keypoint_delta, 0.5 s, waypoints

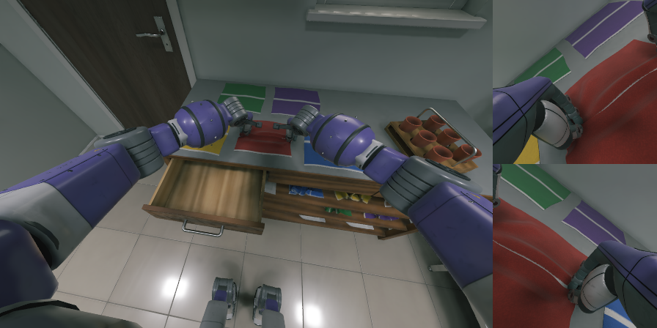R 179 521 479, 0 100 1, 18 -1 98, 0, tips 15 45 121, 19 57 125, 4 55 124, -12 52 122. L 1 521 513, 0 100 2, -24 2 -97, 0, tips 17 -46 121, 22 -59 125, 4 -59 124, -13 -55 122. Base. Head 8 56. Camera 1338, 0 83 56, 100 0 0

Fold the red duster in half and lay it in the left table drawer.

R500465501501501500501501500t504522489i500482492m501493497r500501500 L500466500499499496501499505t502479489i498517493m500508497r500501500 B500500500 E500499
